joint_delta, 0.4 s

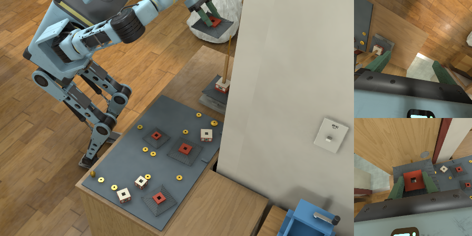R joints 157 9 -91 79 -105 97 84, 615 -39 1157, 70 -22 -68, -30 -95 -1, 47. L joints 151 22 -84 64 108 -115 48, 567 162 1130, 0 0 -100, 0 100 0, 110. Torso joints 316. Base. Camera 854 -1401 2143, -17 64 -75, 96 29 2

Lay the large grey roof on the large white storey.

R494498496478493489481491 L500500500499500500499500
